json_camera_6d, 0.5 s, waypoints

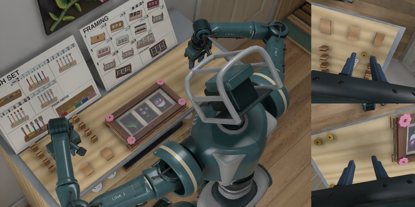R 167 -165 1866, -3 56 83, -74 55 -40, 42. L -317 190 1611, -3 55 84, -74 55 -39, 35. Base. Camera 1588, 3 -55 -83
{"right": {"position": [0.167, -0.165, 1.866], "rotation": [0.674, 0.624, -0.396, -0.738, 0.545, -0.398], "gripper": 0.042}, "left": {"position": [-0.317, 0.190, 1.611], "rotation": [0.672, 0.631, -0.388, -0.740, 0.549, -0.388], "gripper": 0.035}, "base": [0.000, 0.000, 0.000]}

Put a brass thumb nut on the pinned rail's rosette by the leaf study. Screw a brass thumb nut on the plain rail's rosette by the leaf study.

{"right": {"position": [0.204, -0.155, 1.891], "rotation": [0.672, 0.625, -0.396, -0.740, 0.545, -0.394], "gripper": 0.039}, "left": {"position": [-0.325, 0.194, 1.626], "rotation": [0.915, 0.352, -0.198, -0.403, 0.757, -0.514], "gripper": 0.037}, "base": [0.000, 0.000, 0.000]}
